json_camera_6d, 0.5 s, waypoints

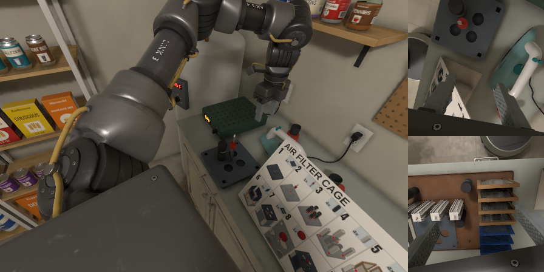R 464 409 71, 0 73 68, -59 -55 59, 110. L 212 -76 657, -1 73 68, 82 -38 42, 56. Base. Head 54 43. Camera 1585, 0 -73 -69
{"right": {"position": [0.464, 0.409, 0.071], "rotation": [-0.810, 0.401, -0.428, -0.586, -0.555, 0.590], "gripper": 0.110}, "left": {"position": [0.212, -0.076, 0.657], "rotation": [-0.569, -0.562, 0.600, 0.822, -0.384, 0.421], "gripper": 0.056}, "base": [0.000, 0.000, 0.000], "head": [0.944, 0.754]}

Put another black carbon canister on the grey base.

{"right": {"position": [0.465, 0.410, 0.071], "rotation": [-0.810, 0.401, -0.428, -0.586, -0.555, 0.590], "gripper": 0.110}, "left": {"position": [0.212, -0.076, 0.656], "rotation": [-0.579, -0.559, 0.594, 0.815, -0.390, 0.428], "gripper": 0.056}, "base": [0.000, 0.000, -0.254], "head": [0.942, 0.755]}
